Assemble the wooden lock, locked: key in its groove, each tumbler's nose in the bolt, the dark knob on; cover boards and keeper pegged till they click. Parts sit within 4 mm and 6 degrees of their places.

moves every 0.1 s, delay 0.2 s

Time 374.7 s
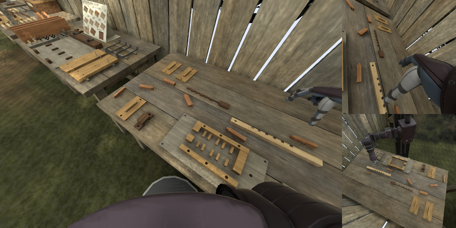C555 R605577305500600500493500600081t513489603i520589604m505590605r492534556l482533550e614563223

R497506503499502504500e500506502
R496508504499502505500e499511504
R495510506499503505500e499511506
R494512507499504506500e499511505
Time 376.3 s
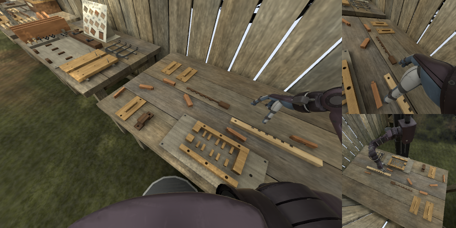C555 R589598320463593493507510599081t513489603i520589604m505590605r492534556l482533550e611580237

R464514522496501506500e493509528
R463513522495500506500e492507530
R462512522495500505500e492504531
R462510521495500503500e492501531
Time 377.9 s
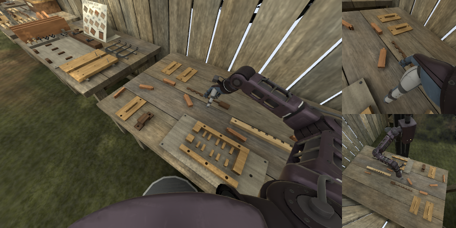C555 R546612348461590478514529595081t513489603i520589604m505590605r492534556l482533550e601571281

R512496511503507489500e498473508
R516494510503507490500e498472507
R519493510503508490500e499474504
R522492509503508490500
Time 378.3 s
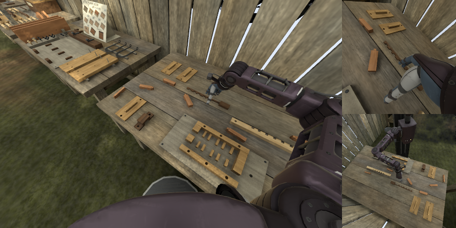C555 R549611353473595483526524594081t513489603i520589604m505590605r492534556l482533550e599561286

R523491508503508491500
R524491507503507491500
R524490506504507492500
R523490505504507493500
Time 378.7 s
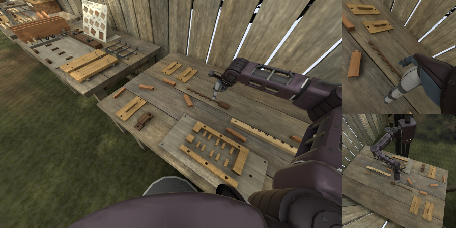C555 R558609357484598489538516591081t513489603i520589604m505590605r492534556l482533550e599554288

R522490504504507494500
R520490503503506494500
R518491502503505494500
R515492501503505496500
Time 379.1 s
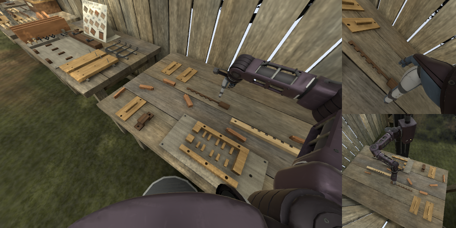C555 R568605360492600495548508587081t513489603i520589604m505590605r492534556l482533550e600553286

R513493501502504497500
R509494501502503498500
R506496500501502498500
hold
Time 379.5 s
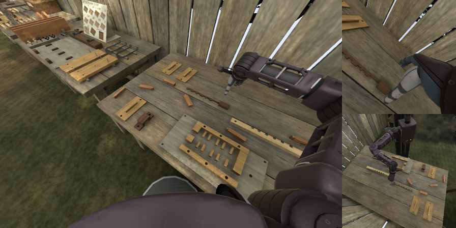C555 R575602361498600499554502584081t513489603i520589604m505590605r492534556l482533550e601553285

R500499499
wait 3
R499499499
R498498499
hold
R498499499
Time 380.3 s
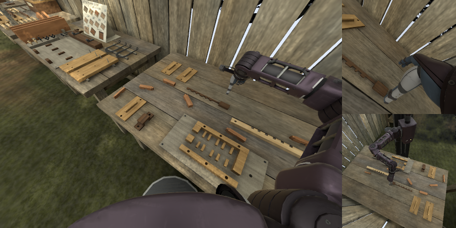C555 R576601361500600500555500583081t513489603i520589604m505590605r492534556l482533550e601553284

hold
hold
R499512499t500511501i500486501m500488500e501500500
R499525499t500512501i500485501e500502501
R499539499t500513501i500487500m500488500e498509502
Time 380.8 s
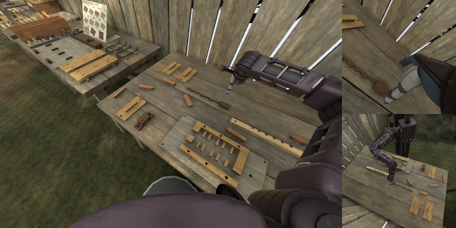C555 R576601361500600500555500583081t513489603i520589604m505590605r492534556l482533550e601553285

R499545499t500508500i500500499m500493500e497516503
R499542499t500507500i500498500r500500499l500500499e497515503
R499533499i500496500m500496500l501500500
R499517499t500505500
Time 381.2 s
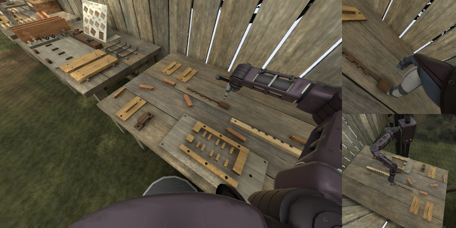C555 R576615361500600500555500583060t513503605i520574605m505576605r492534556l482533550e600556286

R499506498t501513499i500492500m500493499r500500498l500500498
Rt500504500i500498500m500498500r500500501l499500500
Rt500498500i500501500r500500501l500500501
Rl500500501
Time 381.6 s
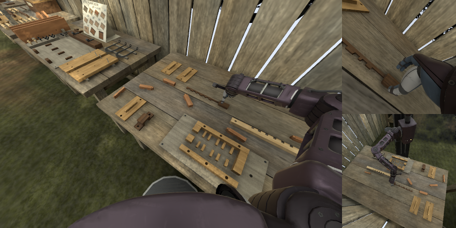C555 R576623361500600500555500583048t513510605i520570605m505572605r492534555l483533550e599558287

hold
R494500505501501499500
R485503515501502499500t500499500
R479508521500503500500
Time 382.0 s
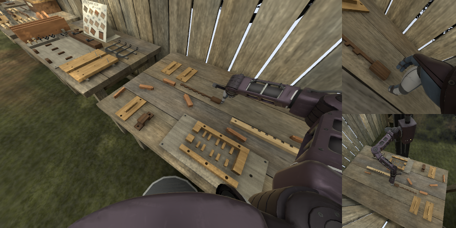C555 R576623361500600500555500583049t513509605i520570605m505571605r492534556l482533550e599558287

R478515520500504500500
R485519514t500504500i500498500m500498500
R492522506t500511499i500495500m500495499r500500498l500500499
R498518501t500504500i500498500m500498500r500500499l501500500
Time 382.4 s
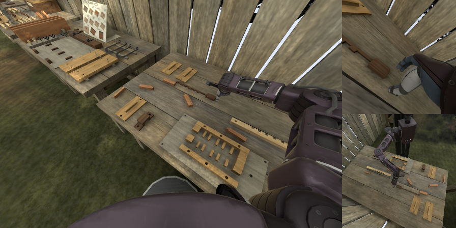C555 R570626367500600500559500581050t513508605i520571605m505571605r492534556l482533550e592561294

Rt501512499i500493500m500493499r500500498l501500499
Rt500496500i500501500m500500501r500500501l500500501
R499499499i500501500m500501500
Rt499502500i500490500m500490500l500500501
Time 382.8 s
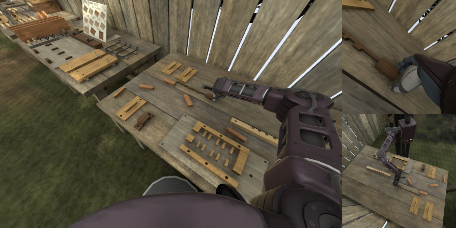C555 R568633369500600500559500580039t513516604i520567605m505567605r492534555l482533550e589565296

Rt500508500
Rt500508500i500491500m500492500
Rt501507499i500499499m500501499r500500499l500500499
Rt501515496i499495498m500499498r500500498l500500498
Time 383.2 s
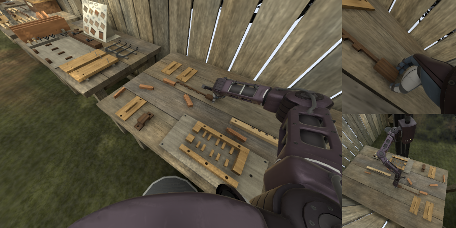C555 R568633369500600500559499581030t512517604i520560606m505559605r492534556l482533550e589565296

Rt502522494i498490497m500494497r500500497l501500498
R499491499t502519495i498488497m500494498l501500498
R499477499t503518495i498484496m500494498r500500498l501500498
R498461498500499500500t502513496i499490498m500495499r500500498e508479496
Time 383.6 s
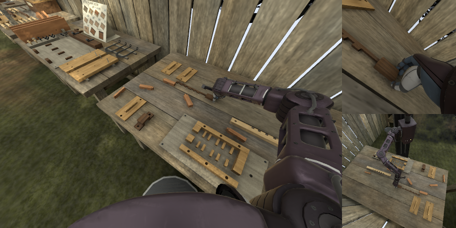C555 R568633369500600500559499581025t512522604i520563605m505556603r492534554l482533549e589565296

R497449497500496500500t501507497i500495499m500495499r500500498l500500498
R495454495500493500500t498489505i501507503m500505503r500500503l500500503
R496474496500494500500t498484506i501506503m500506504r500501503l500500503
Ri501505502
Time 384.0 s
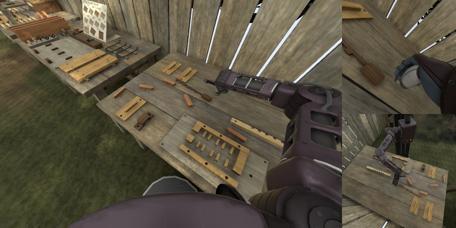C555 R568621369500600501558499582000t514540599i518549603m505549602r492533551l483533547e591558295

Rr500500502
Rl500500501
R495502502500502500500t500489500i500511500m500510500
R488507506500505500500t500484500i500516500m500516500
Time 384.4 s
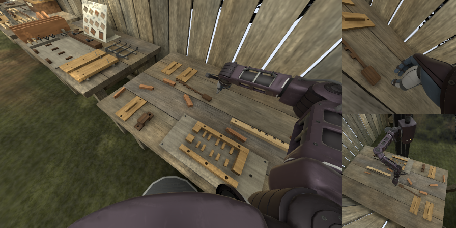C555 R567614368500600501553499585017t512525605i520554605m505554605r492534555l482533550e593556293

R479514512500509500500
R471519517500512500500e465505527
R470520518500512500500e461502527
R475516516500510500500e463500524
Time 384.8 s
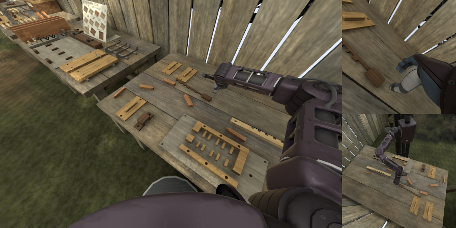C555 R563617371500600500558500581044t512512605i520568605m505568606r492533556l482533550e589558297

R484510509500507500500e475501515
R493503504e488501507
R498499500e497500502
Re499500501
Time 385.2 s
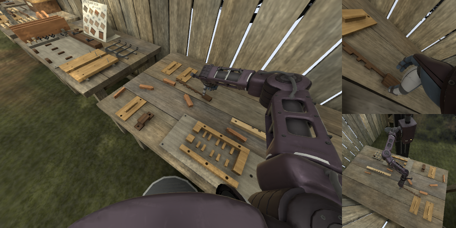C555 R554624377500600500569500572049t512508605i520570605m505570606r492533556l482533550e575558306

hold
hold
R499509499i500499500
R500518499500500499500t501506499i500496500m500497499r500500499l500500499
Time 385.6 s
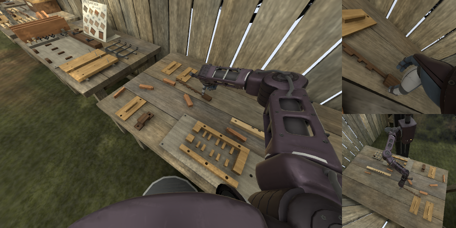C555 R553624377500600500570500572049t512508605i520570605m505570606r492533556l482533550e574558307

R500524499t500503500i500498500m500497500r499500500l500500499
R500521499t501508499i500496500m500495499r500500499
R499513499t500499500i501500500m500499500r500501500l500500501
Ri500501500l500500501
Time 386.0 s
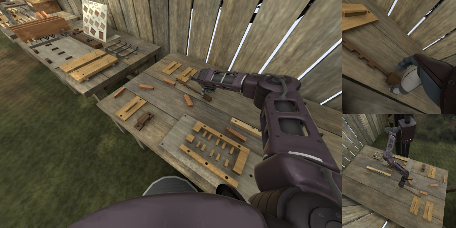C555 R553630377501600500570500572044t513512604i520568605m505568605r492533555l482533550e573561307

Ri500501500r500500501
Rt500506500i500494500m500494500
Rt500512500i500488500m500488500
Rt500512500i500488500
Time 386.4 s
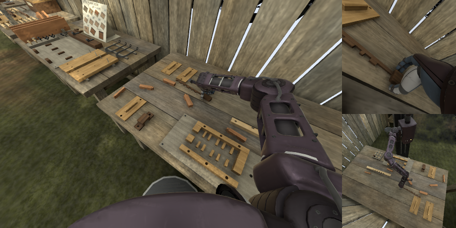C555 R553633377501600500570500572043t513511604i520568605m505567605r492534555l482533550e572563307

Rt500504500i500499500m500499500r500500499l500500499
Rt501513497i499497499m500497498r500500498l501500498
Rt502522494i499493498m500494497r500500497
R499497499t502521493i499491497m500491496l501500498
